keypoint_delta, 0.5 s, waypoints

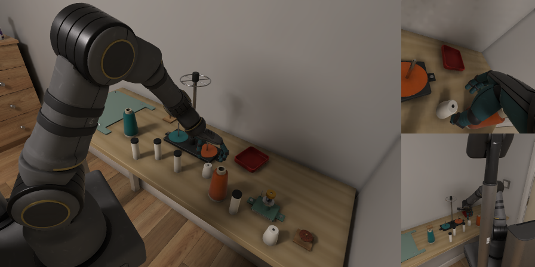R 62 484 551, 0 100 0, 100 0 -8, 56, tips 13 5 105, 18 73 106, 3 73 105. Camera 569, 4 58 81, 100 -6 0

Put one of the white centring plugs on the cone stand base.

R501512500504500500495500500t500502500i499499500m500499500
